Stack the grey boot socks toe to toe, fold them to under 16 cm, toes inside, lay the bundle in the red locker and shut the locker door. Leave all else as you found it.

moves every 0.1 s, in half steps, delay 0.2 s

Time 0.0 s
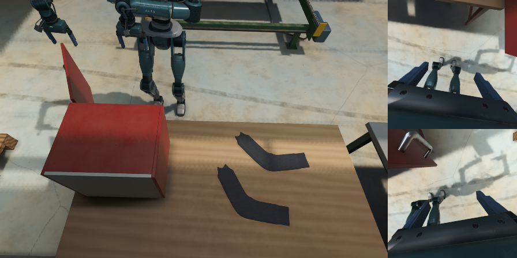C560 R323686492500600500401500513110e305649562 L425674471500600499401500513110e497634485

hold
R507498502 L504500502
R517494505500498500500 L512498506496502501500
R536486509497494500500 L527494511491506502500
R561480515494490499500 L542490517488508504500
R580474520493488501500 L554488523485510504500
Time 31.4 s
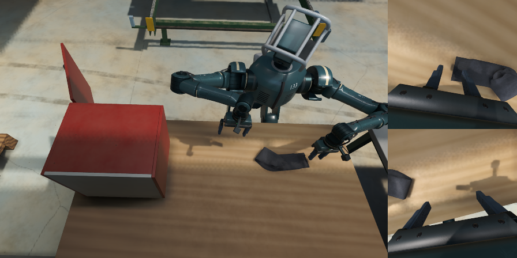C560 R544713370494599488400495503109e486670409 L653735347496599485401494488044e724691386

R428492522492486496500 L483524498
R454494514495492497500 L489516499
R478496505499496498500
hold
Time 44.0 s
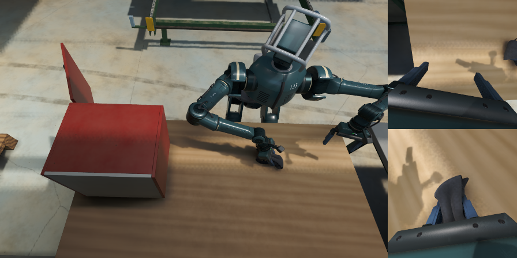C560 R606746347556579475459500409036e504688380 L673715355493597476404501529110e736683409

R500464500500500500490
R500446500500502500490
R500432500500504500490
R498432504500510500491
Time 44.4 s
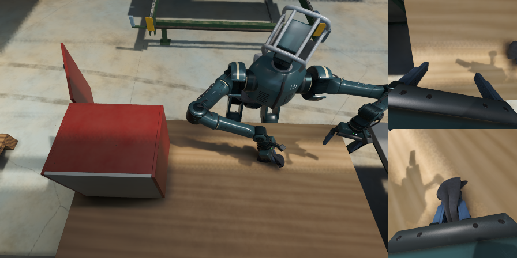C560 R606740347556579475459500409019e504686380 L673715355493597476404501529110e736683409

R496444511500526500492e499456511
R493456516500542500492e508450509
R490472523500556500493
R487480526500566500500
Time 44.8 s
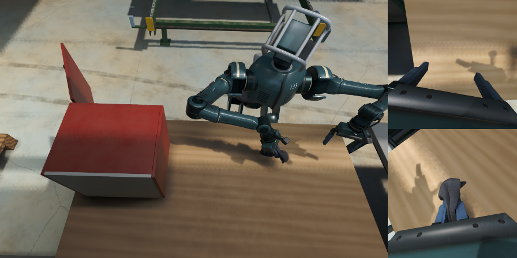C560 R605727349552579468447500415015e504679382 L673715355493597476404501529110e736683409

R487482529500570500500
R486482530500572500500
R484482531500572500500
R484482531500570500500e578444488
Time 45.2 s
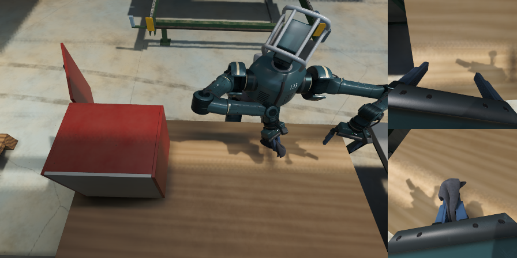C560 R603723354533579448415500447014e510669382 L673715355493597476404501529110e736683409

R484484528500564500500e573448495
R486486527500556500500
R491490520500540500500
R494494512500526500500
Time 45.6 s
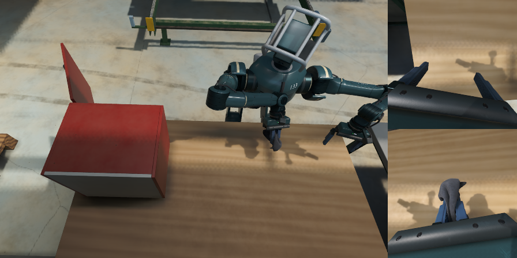C560 R600719361505579438400500492014e524658379 L673715355493597476404501529110e736683409

hold
R498500501500506500500
hold
hold
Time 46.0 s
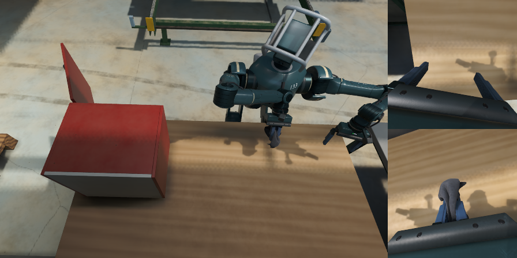C560 R599718363496579438400500507014e531655379 L673715355493597476404501529110e736683409

hold
B500499499
B499496498
B499493497
B499490496
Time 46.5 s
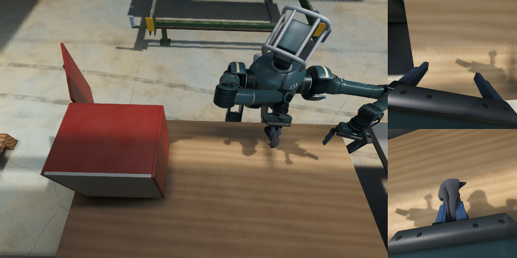C560 R598718363495578438400500508014e531655379 L673715355493597476404501529110e736683409

B498487495
B497485494
B497482493
B497480492
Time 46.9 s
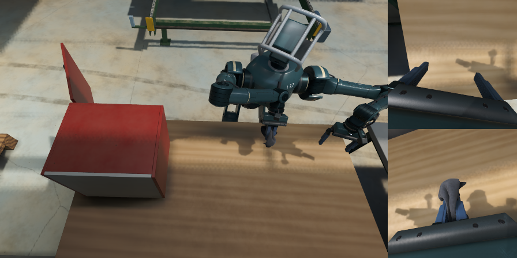C560 R593718364494579438400500509014e527655381 L667715355493597476405501530110e732683408

L500500500 B497477490
B496475489
B496473489
B496471488
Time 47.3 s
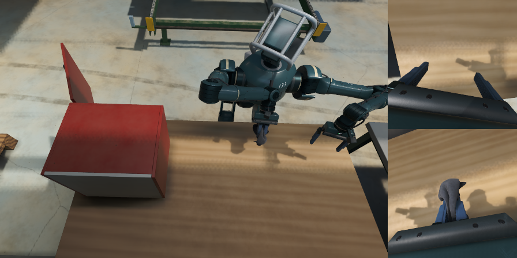C560 R582718366493579439401500511014e517655384 L656715355492597476405501533110e723683407

B495469487
B495466486
B495465486
B494464485
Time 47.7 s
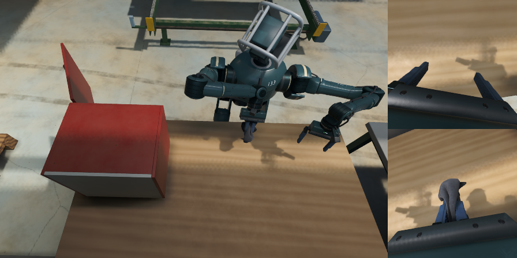C560 R566718370491579439401500515014e502655390 L640715356492597476407501536110e709683405

B494463484
B494461483
B494460483
B493460484
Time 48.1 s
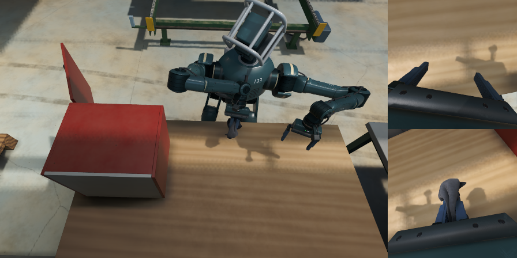C560 R547718375488578439402500519014e485655398 L620715358490597477408501540110e692683404

B493460483
B493459483
B494459483
B494459483
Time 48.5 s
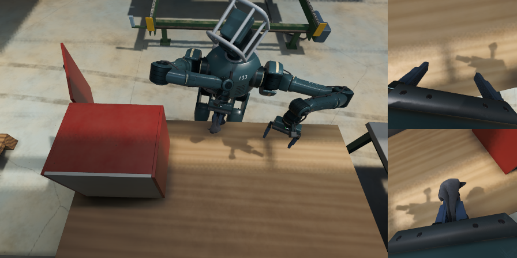C560 R526718382485579440403500524014e465655408 L598715361489597477411501545110e672683403

B494459483
B493459483
B494461483
B494462484
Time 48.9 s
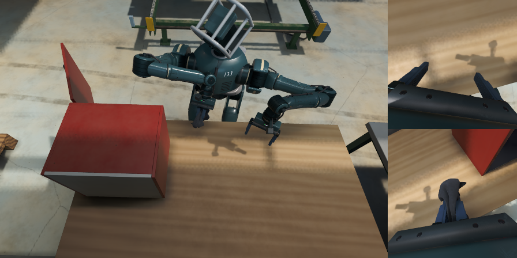C560 R506718389482579441404500529014e446655418 L577715365488597478413501549110e652683404

B494463484
B494463485
B495465485
B495466486
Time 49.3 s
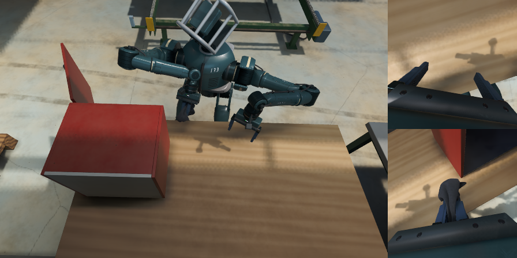C560 R487718398479579442406500534014e428655430 L556715370487597479415501553110e634683405

B495469487
B495471488
B496473489
B496475489
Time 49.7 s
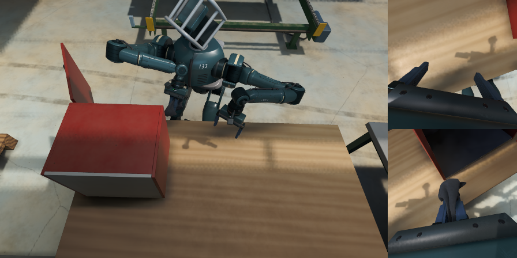C560 R471718406477579443407500537014e413655440 L539715375486597479418501557110e618683407

B497477490
B497479491
B497482493
B497485494
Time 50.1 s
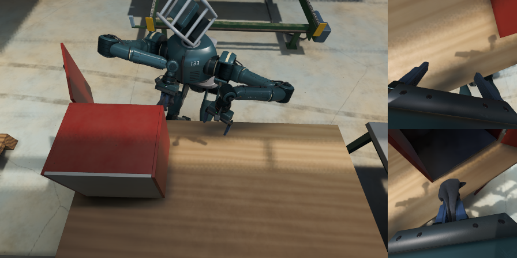C560 R459718412475578443408500540014e402655448 L527715379486597479419501559110e605683409

B498488495
B499490496
B499493497
B500496498
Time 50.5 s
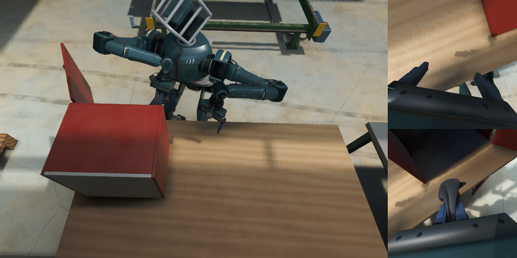C560 R453718416474579444409500542014e396655454 L519715382485597480420501561110e598683410

hold
hold
hold
hold
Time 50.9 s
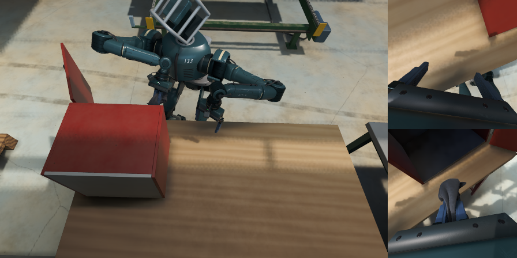C560 R451718416474579444409500542014e394655455 L518715382485597480421501561110e596683410

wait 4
R494500489500498500500
R485502476500496500500
R473506455500490500500
R464506434500484500500
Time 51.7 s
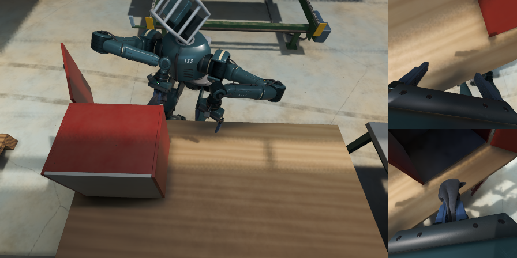C560 R450718415475578444409500541014e393655455 L518715382485597480421501561110e596683410

R452508415499480498500
R446508405497476500500
R445508400498474501500
R444508399498474501500
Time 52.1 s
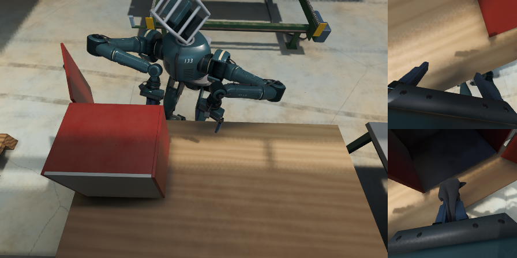C560 R442720400482579441404500529014e384661458 L518715382485597480421501561110e596683410

R447508399499476498500e478530508
R451510401499476498500
R462514402497482500500
R473518403498490501500
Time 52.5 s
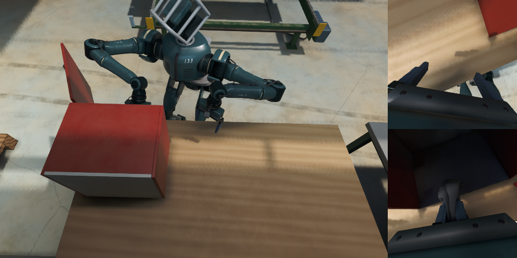C560 R430722379493578438401500512014e378670460 L518715382485597480421501561110e596683410

R486520406498494501500
R491522409
R493524415
R495526421
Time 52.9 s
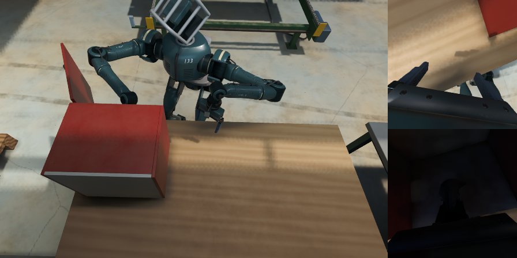C560 R425726359496578438400500505014e381675454 L518715382485597480421501561110e596683410

R497528433
R497532443
R500532449
R501532453
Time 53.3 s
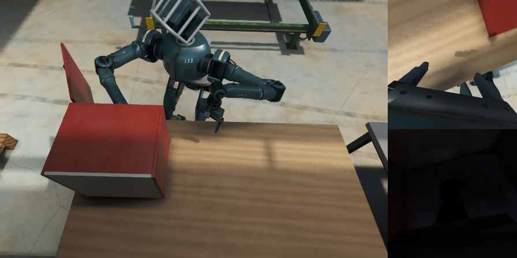C560 R422732343496578438400500505014e389682445 L518715382485597480421501561110e596683410

R500530459
R498528466
R500518474
R500510484
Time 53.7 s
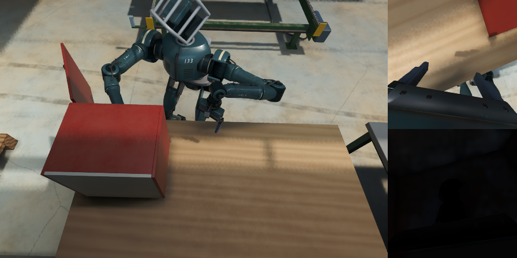C560 R422739334496578438400500505014e397688439 L518715382485597480421501561110e596683410

R502504493
R502502499
hold
R500500500500498500500
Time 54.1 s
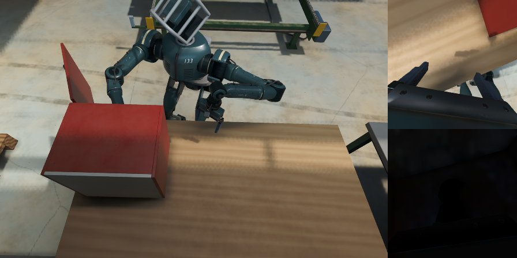C560 R422741331497578437400500505014e400691436 L518715382485597480421501561110e596683410

hold
hold
hold
R500500500500498500540
R502500499499498498540
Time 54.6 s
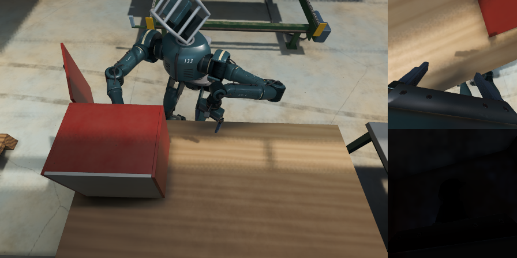C560 R422741331497578437400500505014e400691436 L518715382485597480421501561110e596683410

R499498498499498498540
R500498500500500500540
R500496500500500500540
R502496499500500500540
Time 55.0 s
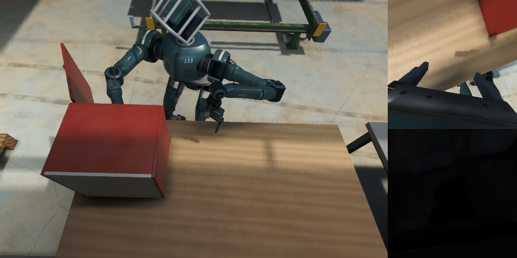C560 R422741331498578437400500504045e400692437 L518715382485597480421501561110e596683410

R500496500500500500540
R501496502500500500540
R500488510497500500534
R499474518493500501500
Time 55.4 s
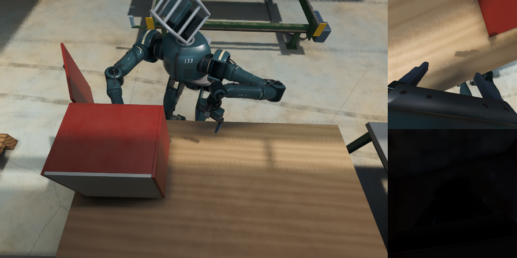C560 R422740331498578437400500504081e400691437 L518715382485597480421501561110e596683410

R499460534490500500500
R502450550490500500500
R503452570497500500500
R502458586503500500500e448452553
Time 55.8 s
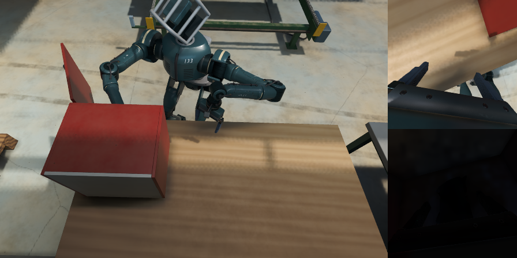C560 R422734336497574433400500504110e395687440 L518715382485597480421501561110e596683410

R504468587507500499500
R503474577507500499500
R503482557507500499500
R502490537
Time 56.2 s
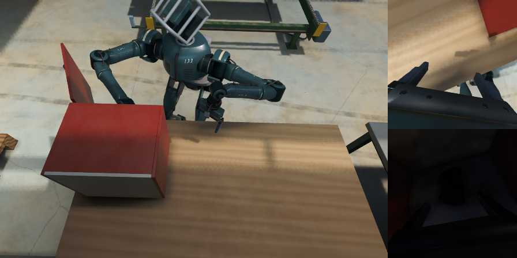C560 R423725353497575434400500504110e384678450 L518715382485597480421501561110e596683410

R503496516
hold
hold
hold
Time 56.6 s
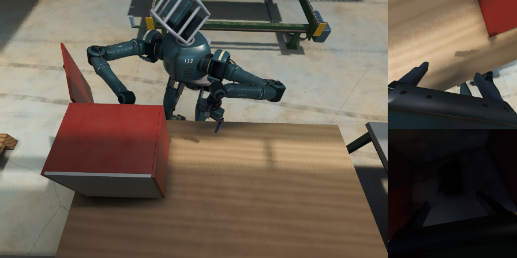C560 R423723360498576435400500504110e380675455 L518715382485597480421501561110e596683410

hold
R499498514502502499460
R498496532503504500460
R498492561503506500460
R498488587504508499460
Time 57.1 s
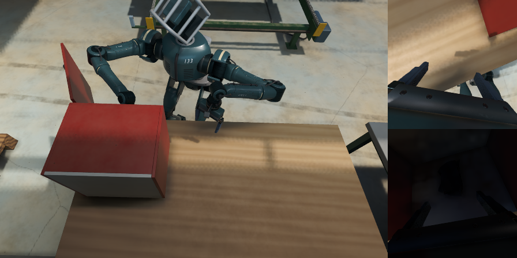C560 R423723361498577436400500504109e380675455 L518715382485597480421501561110e596683410

R492476607506510501460
R484462613507512499460
R473442607509514498460e471464578
R462424596510514497460
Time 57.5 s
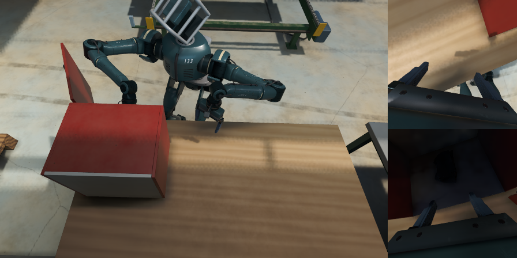C560 R422720377494578438400500510073e373671465 L518715382485597480421501561110e596683410

R454410586512514498460
R449404580512514498460
R444402577512514498463
R440404575512514498500
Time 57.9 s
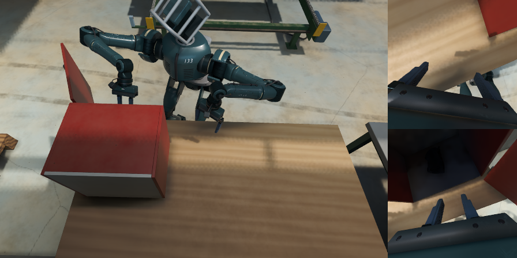C560 R415705398489582443402501519037e368665481 L518715382485597480421501561110e596683410

R431410571509514498500
R420416567507516499500e492496563
R409422566504516499500e494500562
R404426565504516499500
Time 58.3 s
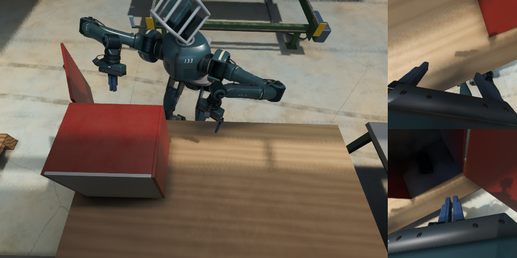C560 R402686414485585450404500529001e365663495 L518715382485597480421501561110e596683410

R400428563504518499500
R398430562503518500500
R394432557503518500500
R393438548501518502500e504496520
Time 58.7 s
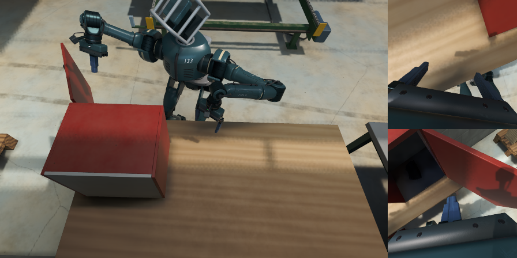C560 R383670427481587454408501540000e364664507 L518715382485597480421501561110e596683410

R386456528498518501500e504494512
R381472509497518503500
R384488491498518504500
R396498479497516505500
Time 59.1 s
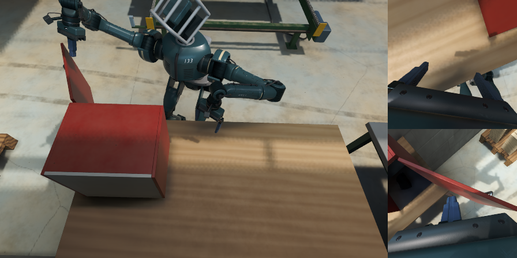C560 R361658437475587457414501551000e364664511 L518715382485597480421501561110e596683410

R425502481497510505500
R452502488497506503500
R477498493
hold
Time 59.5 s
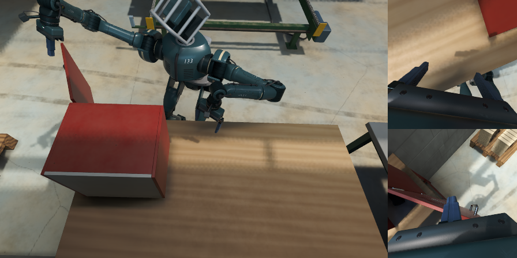C560 R340657434469586458420500560000e364664508 L518715382485597480421501561110e596683410

R497500500
hold
hold
hold
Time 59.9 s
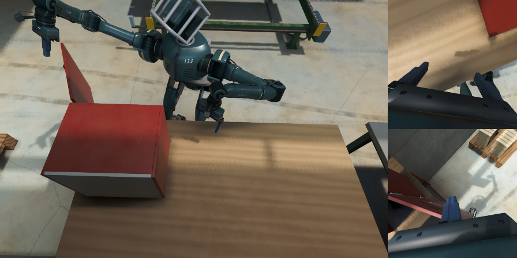C560 R337657433468585458420500561000e364664507 L518715382485597480421501561110e596683410

R502510499
R503522500
R503544500
R507560502
R522564508
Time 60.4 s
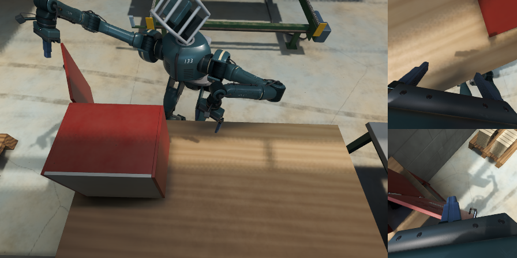C560 R337659433468585458420500561000e363665508 L518715382485597480421501561110e596683410

R542558517500496500500
R572536529500492500500
R597518537502488499500e501516536
R613506535503482497500
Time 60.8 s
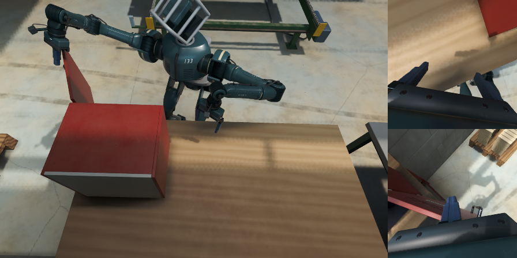C560 R342671435468585458420500560000e360674515 L518715382485597480421501561110e596683410

R619502527505478496500
R621500515505476496500
R622500504506474498500
R619500491507474497500e510458474
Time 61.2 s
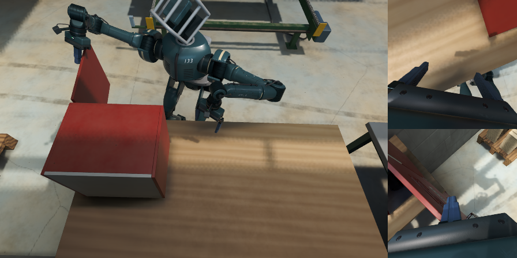C560 R364674442474585455414500550000e360676520 L518715382485597480421501561110e596683410

R620500480509476495500e514448463
R618498468509476495500e518442449
R614500459509476495500e522442438
R608500449505478496500e527444435
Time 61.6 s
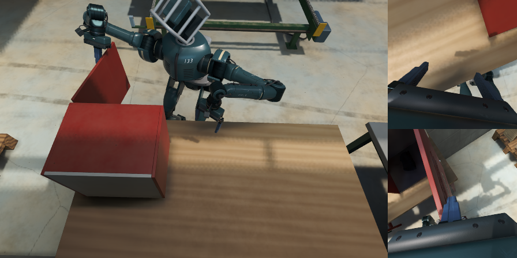C560 R389674441483588455406499535000e362668515 L518715382485597480421501561110e596683410

R605500438499480498500e531446431
R597500429496480501500e535452428
R589498420493480501500e538460426
R580500412490482500500e539470424
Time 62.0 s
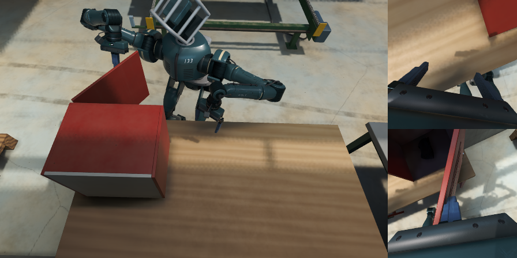C560 R412674431491590457402500519000e368656501 L518715382485597480421501561110e596683410

R574500404490482500500e541476423
R562500398490482500500
R551498397490484500500
R538500407492486499500
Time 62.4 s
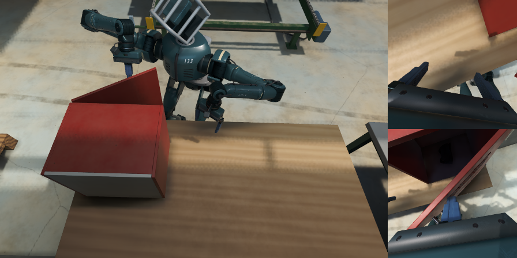C560 R429674413496587451400499506000e377649485 L518715382485597480421501561110e596683410

R527500419492488499500
R516498433493490498500
R510498446494492499500
R506498457496492501500
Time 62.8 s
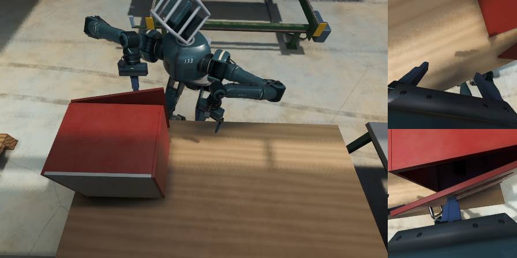C560 R438674394502585447400500496000e384649471 L518715382485597480421501561110e596683410

R505500465496494501500
R503500475e508498491
R501500486
R501498494
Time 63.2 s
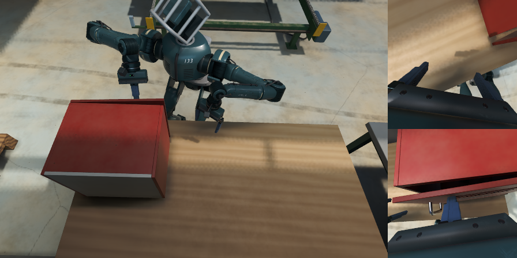C560 R440674384505583445400500490000e387650466 L518715382485597480421501561110e596683410

R499500498500498500500
hold
R500500500
R501500502500500500540
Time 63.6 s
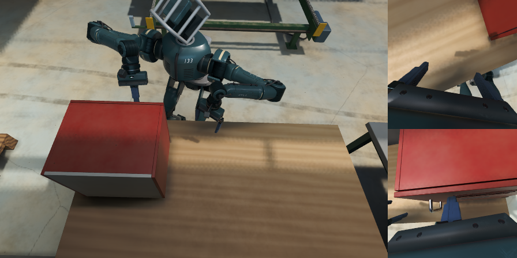C560 R440674382505583444401500490000e388650465 L518715382485597480421501561110e596683410

R500502510500500500540
R500502523500500500540
R501504543499500498540
R504506562500500500540
